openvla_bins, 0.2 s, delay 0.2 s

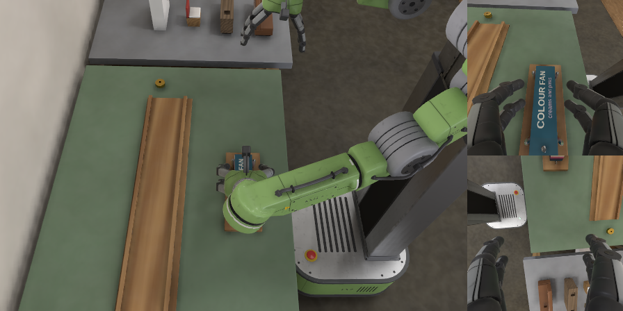R 100 -293 1053, -12 62 78, -99 -9 -8, 126, tips 18 -74 147, 18 74 147, -18 74 147, -18 -74 147. L 25 46 997, -1 -18 98, 100 2 1, 67, tips 18 42 147, 18 -41 147, -18 -41 147, -18 42 146. Base. Camera 931, 3 -55 -84

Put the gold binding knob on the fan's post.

128 128 128 128 128 128 255 128 128 128 128 128 128 128 128 128 128 128 128 121 147 95 130 121 120 137 128 128 128 128 128 128 128 128 128 128 128 128 128 128 128
